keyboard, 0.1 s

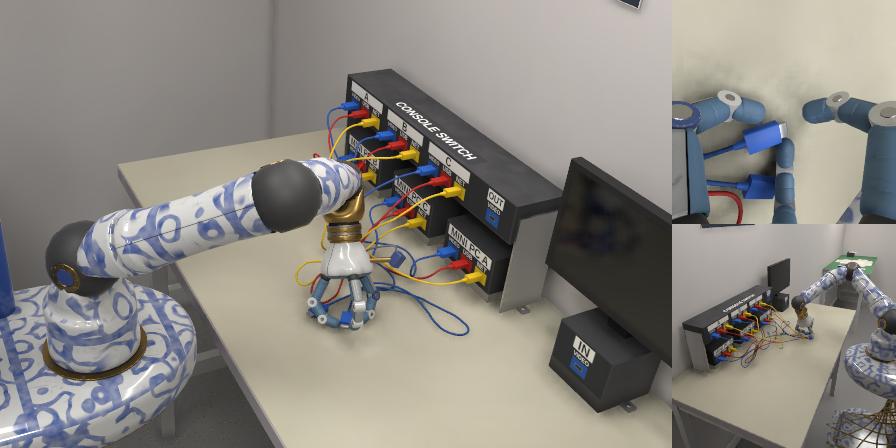R 88 901 1094, 12 87 -48, -73 -25 -64, 36, tips 0 -26 132, 22 13 133, -22 14 133. Base. Camera 909, 4 53 84, 100 -7 0

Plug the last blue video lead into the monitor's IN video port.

> d4 w2
